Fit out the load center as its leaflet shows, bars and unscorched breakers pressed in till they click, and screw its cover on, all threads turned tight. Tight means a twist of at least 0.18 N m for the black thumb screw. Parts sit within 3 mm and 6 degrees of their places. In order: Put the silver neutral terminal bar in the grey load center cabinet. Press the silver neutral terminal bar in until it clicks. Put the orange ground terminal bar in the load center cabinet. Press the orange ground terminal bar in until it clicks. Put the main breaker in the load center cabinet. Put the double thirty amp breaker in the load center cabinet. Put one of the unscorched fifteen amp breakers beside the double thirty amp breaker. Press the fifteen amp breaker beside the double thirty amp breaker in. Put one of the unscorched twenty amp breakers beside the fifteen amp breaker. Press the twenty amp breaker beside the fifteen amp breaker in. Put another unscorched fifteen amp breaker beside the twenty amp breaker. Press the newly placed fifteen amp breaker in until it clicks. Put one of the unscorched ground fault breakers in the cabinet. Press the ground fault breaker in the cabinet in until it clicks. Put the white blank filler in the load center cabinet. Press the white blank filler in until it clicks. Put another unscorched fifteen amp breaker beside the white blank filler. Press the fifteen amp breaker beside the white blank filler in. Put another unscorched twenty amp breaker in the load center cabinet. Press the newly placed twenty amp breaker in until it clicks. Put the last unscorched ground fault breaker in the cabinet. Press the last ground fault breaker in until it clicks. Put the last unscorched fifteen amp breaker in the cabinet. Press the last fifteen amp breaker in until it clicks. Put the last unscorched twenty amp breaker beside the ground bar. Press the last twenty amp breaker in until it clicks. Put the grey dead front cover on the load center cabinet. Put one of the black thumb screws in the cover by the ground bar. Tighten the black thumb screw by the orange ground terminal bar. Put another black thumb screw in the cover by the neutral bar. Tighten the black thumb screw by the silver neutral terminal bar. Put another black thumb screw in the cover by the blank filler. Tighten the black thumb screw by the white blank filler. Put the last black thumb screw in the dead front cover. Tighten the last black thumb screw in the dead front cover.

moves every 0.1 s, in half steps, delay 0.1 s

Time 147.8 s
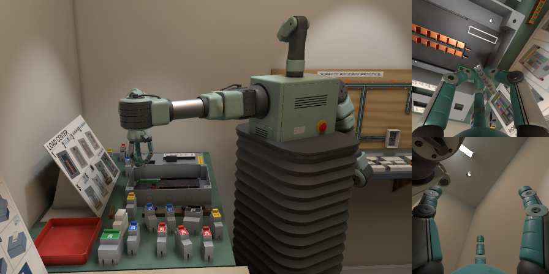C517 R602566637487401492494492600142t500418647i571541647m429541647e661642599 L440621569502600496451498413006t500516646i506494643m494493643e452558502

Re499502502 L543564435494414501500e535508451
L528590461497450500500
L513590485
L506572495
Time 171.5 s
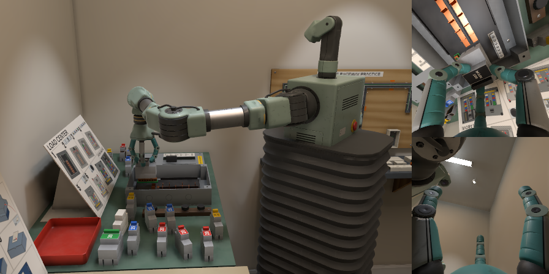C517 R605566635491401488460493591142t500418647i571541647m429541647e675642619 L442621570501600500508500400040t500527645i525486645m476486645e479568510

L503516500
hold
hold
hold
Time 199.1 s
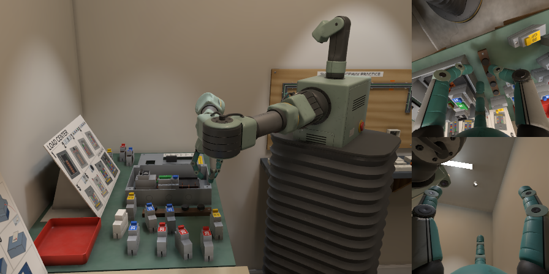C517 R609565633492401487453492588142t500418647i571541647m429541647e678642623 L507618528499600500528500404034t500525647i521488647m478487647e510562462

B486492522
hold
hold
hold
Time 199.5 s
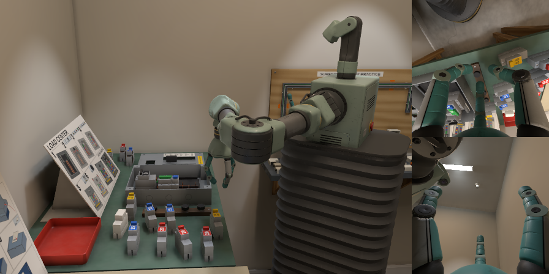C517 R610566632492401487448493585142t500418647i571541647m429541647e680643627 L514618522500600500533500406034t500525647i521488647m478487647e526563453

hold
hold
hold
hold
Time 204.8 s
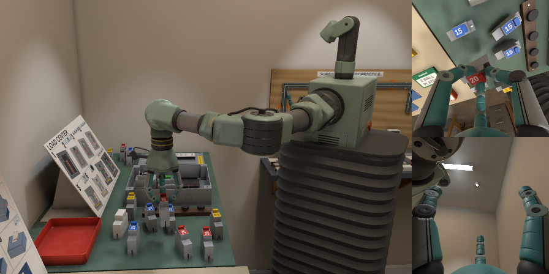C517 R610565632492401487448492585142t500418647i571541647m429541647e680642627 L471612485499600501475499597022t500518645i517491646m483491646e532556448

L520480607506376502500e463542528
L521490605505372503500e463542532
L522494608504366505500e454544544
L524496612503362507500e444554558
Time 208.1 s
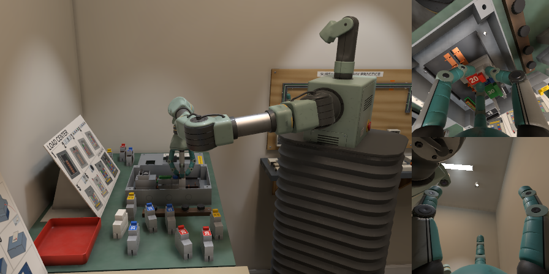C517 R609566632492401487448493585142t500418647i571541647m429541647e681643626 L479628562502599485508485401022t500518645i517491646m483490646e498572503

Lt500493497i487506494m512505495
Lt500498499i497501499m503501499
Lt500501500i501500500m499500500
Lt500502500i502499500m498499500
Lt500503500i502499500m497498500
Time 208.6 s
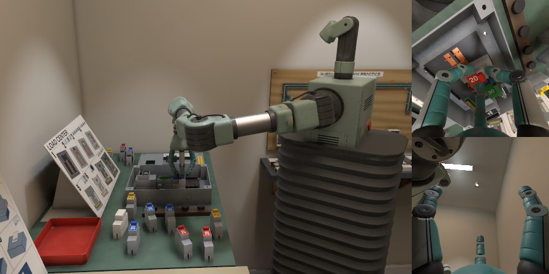C517 R610566632492401487448493585142t500418647i571541647m429541647e681643626 L479628562502599485508485401025t500520646i519490647m482490646e498572503

Li501499499
hold
Lt500501500
L503498500503500500500
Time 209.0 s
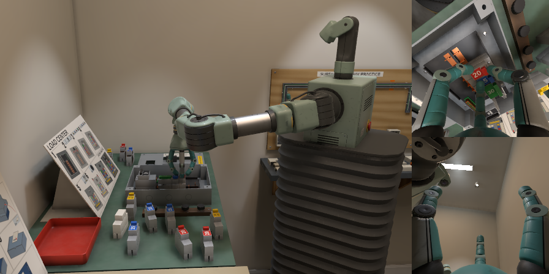C517 R609566632492401487448493585142t500418647i571541647m429541647e681643626 L479628562502599485508485401030t500523646i520489646m480488646e498572503

L503496492512500501500t500500499
L503494485519500501500
L504490481525500503500t500499499
L512490484523500502500t500500501i501499500
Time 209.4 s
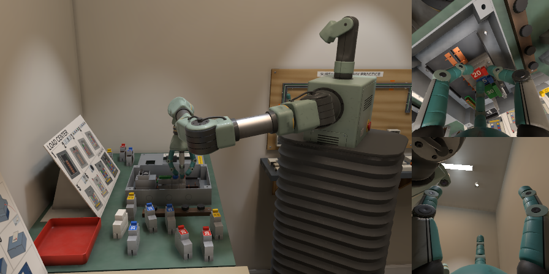C517 R609566632492401487448493585142t500418647i571541647m429541647e681643626 L479627560501600494508494400031t500523645i520489646m479488646e500574497

L533494491t500502501
L550502499506500502500t500502501m499499500
L541516504i501499501m499499501
L522526503
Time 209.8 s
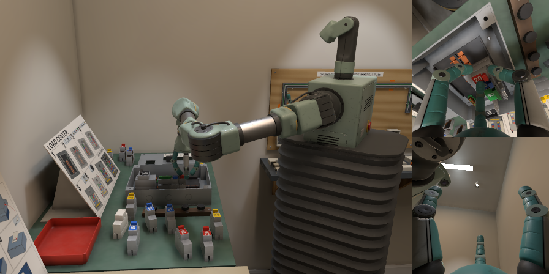C517 R610566632492401487448492585142t500418647i571541647m429541647e681643626 L485628560500600500508500400033t500525646i521488646m479487646e502577492

L506528502
L504530498
L502528497m497497503
L503526495
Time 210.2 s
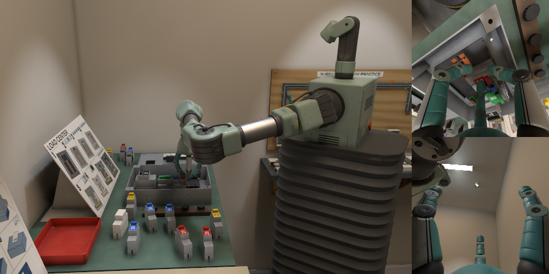C517 R610566632493401487448492585142t500418647i571541647m429541647e680643626 L484629560497600501508502400032t500525646i522487647m481491643e502578492

Lm496495505
Lm495494506
Lm494493507
Lm493492507
L511510495m492492508
L511494495t500503501i502499500m489490508
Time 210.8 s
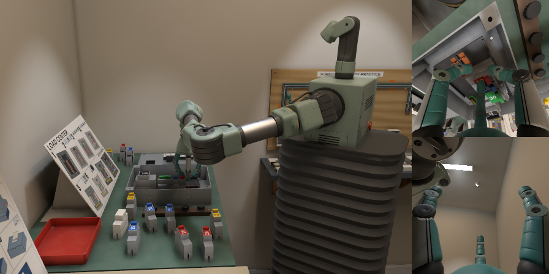C517 R610566632492401487448493585142t500418647i571541647m429541647e680643626 L484629560497600502508502400031t500525646i522487647m481490643e502578492

L510478492495502494500m489489507
L504466491496504495500t500502500m489490505
L488456465498524496500m491492503
L471454430498550499500m502502498
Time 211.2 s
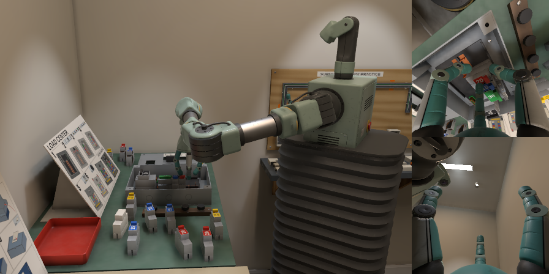C517 R609566632492401487448493585142t500418647i571541647m429541647e680643626 L485626559499600500506500400044t500527647i524486647m470481651e502576492

L462464402500582500500m506506496
L457478394500608500500m506506496
L456490393500624500500
L455496397500630500500
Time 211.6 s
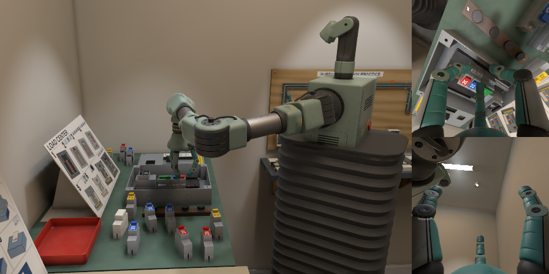C517 R610565632492401487448492585142t500418647i571541647m429541647e681643626 L477621541500600500451500413039t500527646i524486647m475486647e507567478

L457498398500632500500
L457496401500630500500
L460496401499630502500
L460496401499628502500
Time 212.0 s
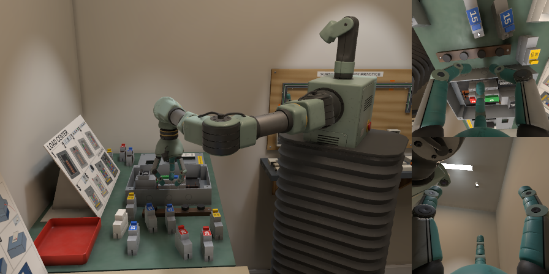C517 R609565632492401487448493585142t500418647i571541647m429541647e680643626 L469621524500600500404500471039t500527646i524486647m476486647e512563469

L459496402499628502500
L459496405500626500500
L461496406500624500500
L461498406499622502500
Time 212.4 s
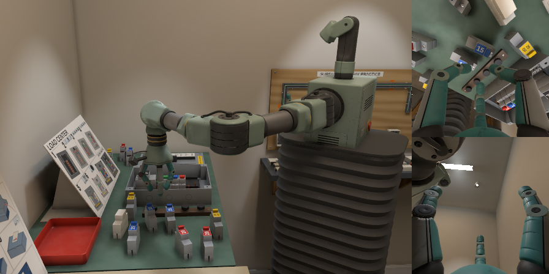C517 R609565632492401487448493585142t500418647i571541647m429541647e680643626 L462621508501600500410500543039t500527646i524486647m476486647e516561463

L461498406499622502500
L461500406499622502500
L460508401500618500500
L457518398500608500500
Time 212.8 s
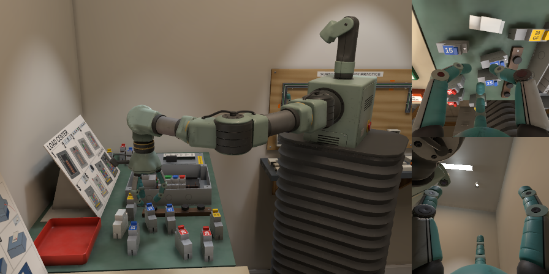C517 R609565632492401487448493585142t500418647i571541647m429541647e680643626 L455621491501600500459500591039t500527646i524486647m476486647e518560461

L466530417499580502500
L478538445499548502500
L491528471
L498514489
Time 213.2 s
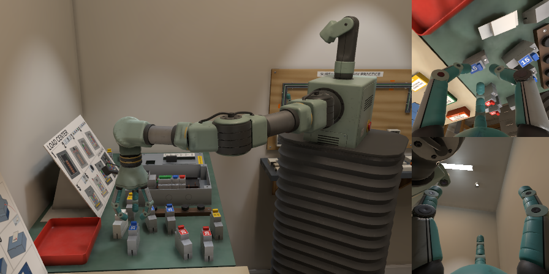C517 R609565632492401487448493585142t500418647i571541647m429541647e680643626 L450627480501600500493500600039t500527646i524486647m476486647e517561462

hold
hold
hold
L504514501
L504530501502500501500
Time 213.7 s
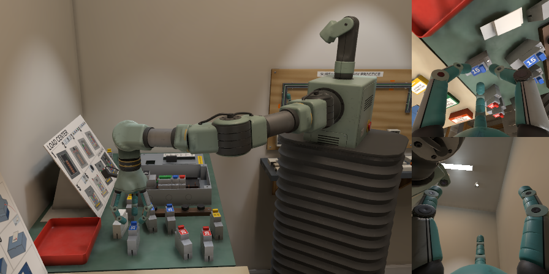C517 R609566632492401487448493585142t500418647i571541647m429541647e681643626 L449628480500600500494500600039t500527646i524486647m476486647e517562462

L503538502
L503532502t500496500i496502500m504502500e494504505
L503518502t500489500i489506500m511506500
Lt500489500
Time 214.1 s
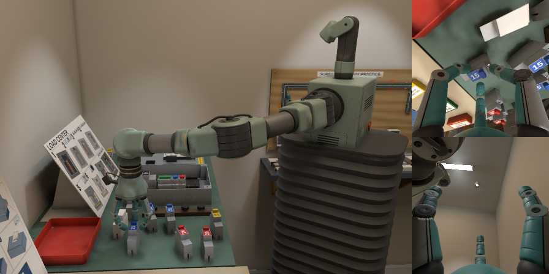C517 R609565632492401487448492585142t500418647i571541647m429541647e680642626 L450634480500600500494500600035t500525646i522487647m478487647e517563463

Lt500496499i494504498m506503498
Lt500493496i489506493m511506494
Lt500488493i482510489m517510489
L503494500t500486493i481510489m518510489
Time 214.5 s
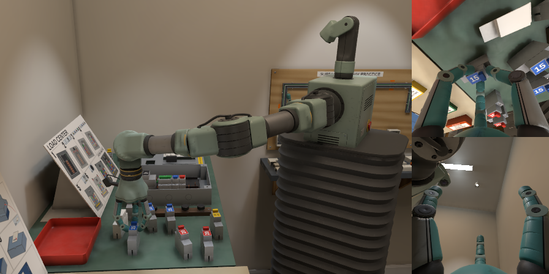C517 R610566632492401487448493585142t500418647i571541647m429541647e681642626 L450635480500600500494500600024t500520646i518490647m482490647e517563463

L503478500t500487494
L504454501t500488494
L503416502
L505386506500496500500
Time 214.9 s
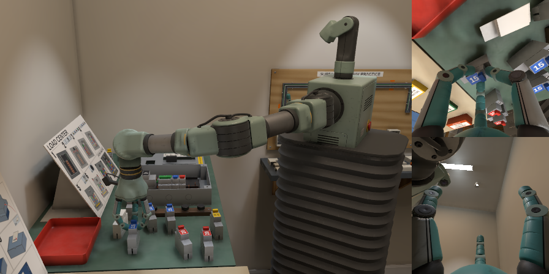C517 R609565632492401487448493585142t500418647i571541647m429541647e681642626 L450632480500600501494499600022t500519646i517491646m483491646e517562462

L520374534500474500500
L536386567502448501500
L545420588503420502500
L549456593506400502500
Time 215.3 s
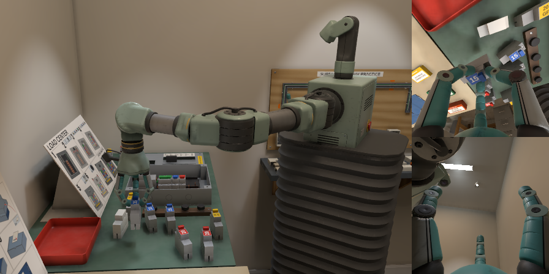C517 R609565632492401487448492585142t500418647i571541647m429541647e681642626 L453612486499600501476499597022t500518645i517491646m483491646e519557460

L549482593506388502500
L550492592506384502500
L549494593505384503500
L549496593505384503500
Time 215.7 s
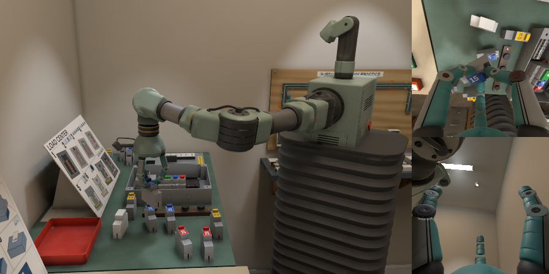C517 R609566632492401487448493585142t500418647i571541647m429541647e680642626 L459609500496600503429496570022t500518645i517491646m483491646e520557460

L548496595504384505500
L550496596504382505500
L550496596501380506500
L550496599501378506500
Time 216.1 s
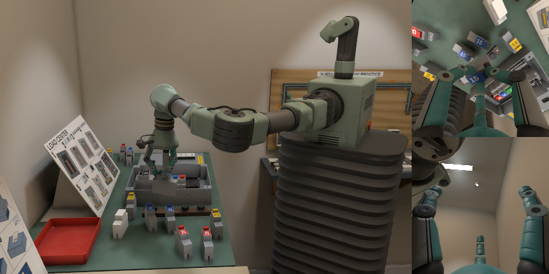C517 R609566632492401487448493585142t500418647i571541647m429541647e680642626 L468609518491600500400491502022t500518645i517491646m483491646e515559464

L552496603499372504500
L555496610498366506500
L557496614497360505500
L559498618495358504500m518508490e440512619
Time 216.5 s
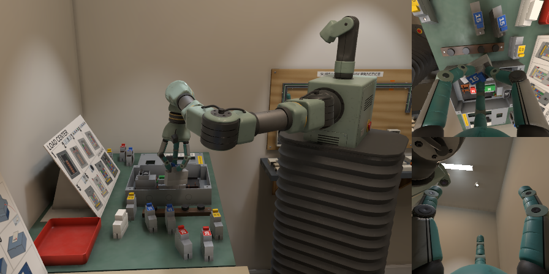C517 R609565632492401487448493585142t500418647i571541647m429541647e680642626 L477609535491599492426488433022t500518645i517491646m483491646e506561478

L561500626493364503500e444500632
L559510628494378501500e453492629
L542540603496414502500e469508603
L520572568497450500500e483530569
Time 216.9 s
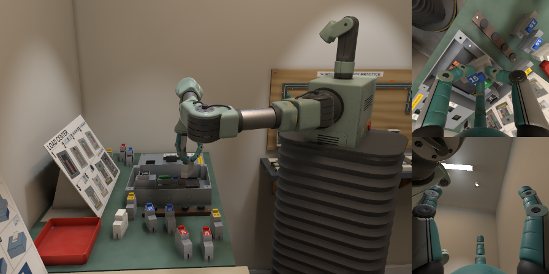C517 R609566632492401487448493585142t500418647i571541647m429541647e680643626 L485609554498599485485485402022t500518645i517491646m483490646e499561494

L501582533
L495572511
L494542501
L498518499502500501500
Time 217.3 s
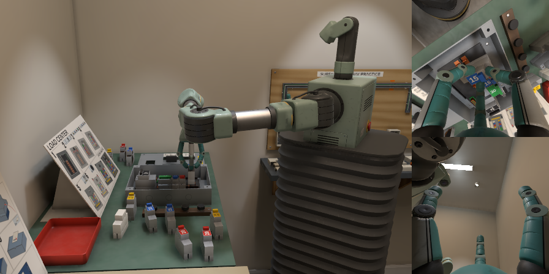C517 R609566632492401487448493585142t500418647i571541647m429541647e680643626 L487623562501599483507483402022t500518645i517491646m483490646e497568503

L500502500
hold
hold
Li481509489
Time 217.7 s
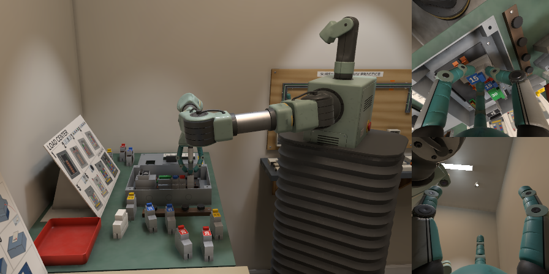C517 R610566632492401487448493585142t500418647i571541647m429541647e681643626 L486624563501599484507484402022t500518645i517491646m483490646e498569503

L498498499
L494500498501498498500
L492504497501496498500
L494508498
L498512499
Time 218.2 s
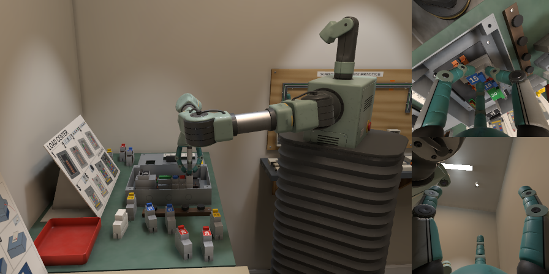C517 R610566632492401487448493585142t500418647i571541647m429541647e680643626 L485625562502599484508484402022t500518645i517491646m483490646e498569503

L500514500
L503510500
hold
L503500500
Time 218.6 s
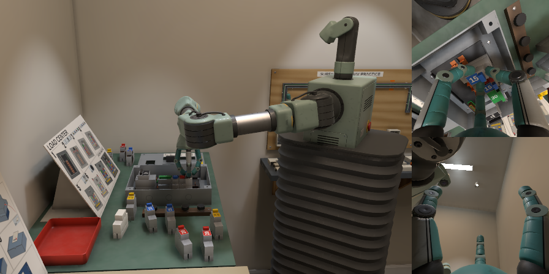C517 R609566632492401487448493585142t500418647i571541647m429541647e680643626 L485628562502599484509484402022t500518645i517491646m483490646e498571503

hold
hold
Lt500489495i480508490
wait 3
Lt500494498i490504496m509505496
Lt500501500i499500500m501500500
Lt500501500i501499500m499499500
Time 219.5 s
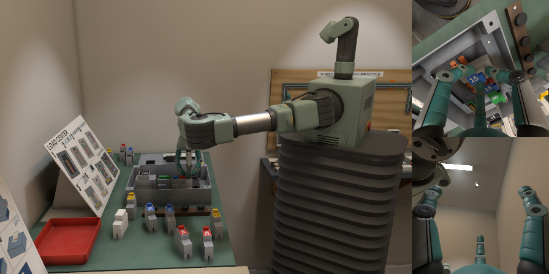C517 R610566632492401487448493585142t500418647i571541647m429541647e680643626 L485628562502599484509484402023t500519645i517490646m483490646e498571503

Lt500502500i502499500m498498500
Lt500503499i502498499m497498500
Li501499499
Lt500501500m497498501
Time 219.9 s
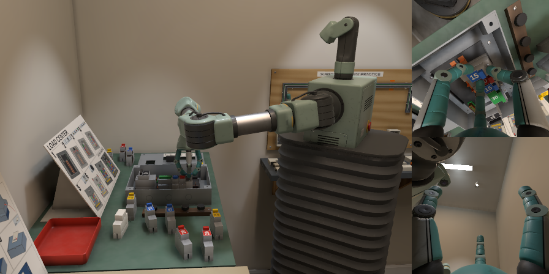C517 R610566632492401487448493585142t500418647i571541647m429541647e680643626 L485628562502599484509484402028t500523645i520489646m482489645e498571503

Lt500499500m496498501
L502498497506500502500
L502496490513500502500
L503494485523500502500m497499501
